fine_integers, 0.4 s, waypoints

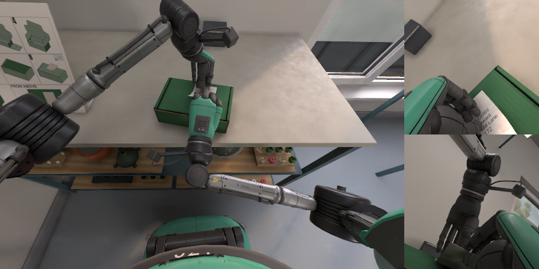R 490 -42 890, 92 -14 -37, 35 -17 92, 0, tips 15 41 124, 21 51 125, 3 52 125, -12 47 122, -27 49 110. L 556 -63 868, -22 3 -98, -85 49 20, 5, tips 15 -37 124, 21 -57 126, 4 -56 125, -12 -57 122, -27 -60 109. Base. Head -6 46. Camera 168 -8 1206, 53 -7 -85, -10 -99 2
48963,-4234,89011,16665,12683,9832,0,1457,4065,12418,2077,5116,12548,338,5174,12549,-1215,4719,12180,-2749,4873,10962,55593,-6261,86831,14854,-25611,-1998,455,1531,-3679,12449,2130,-5675,12559,421,-5594,12507,-1232,-5724,12190,-2739,-5980,10924,0,0,0,-1052,7976

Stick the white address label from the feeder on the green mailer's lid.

48888,-4258,89093,16658,12676,9842,0,1584,5562,11871,2051,4191,12163,408,4793,12315,-1214,4708,12178,-2754,4866,10961,55524,-6156,86065,14859,-25609,-2007,493,1533,-3699,12489,2127,-5669,12559,414,-5677,12566,-1233,-5717,12191,-2744,-5973,10926,-2,4,0,-1023,7980
